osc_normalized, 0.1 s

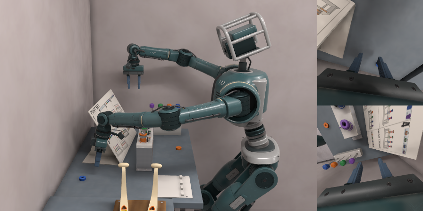R 600 -189 1049, -1 0 -100, 99 14 -1, 45. L 653 308 820, 21 4 -98, -28 96 -2, 44. Base. Camera 164 1663 1525, 15 -94 -29, -99 -16 2

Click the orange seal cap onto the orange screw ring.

[0.000, 0.000, 0.000, 0.000, 0.000, 0.000, 0.18, 0.000, 0.000, 0.000, 0.000, 0.000, 0.000, 0.21, -0.001, 0.078, -0.017]
